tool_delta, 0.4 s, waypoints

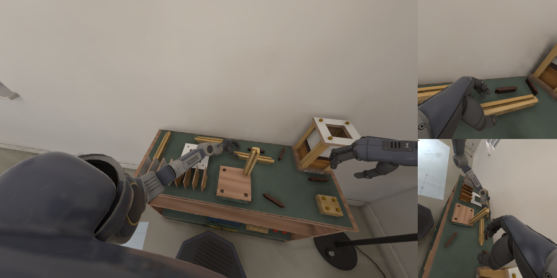R 400 365 194, 3 100 8, -81 -2 58, 44, tips 15 17 124, 24 76 125, 6 76 125, -10 40 66, -21 39 59. L 170 678 478, 75 64 -17, -22 1 -97, 47, tips 15 -15 125, 24 -78 126, 6 -78 125, -10 -40 66, -21 -39 60. Base. Camera 752, 0 76 65, 100 0 0

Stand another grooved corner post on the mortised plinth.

R501485499502510504500t500500500m500500500r500500499l500500500 L498500501500500500501t500500500i499499500m500500500r500500500l500500500 B500500500
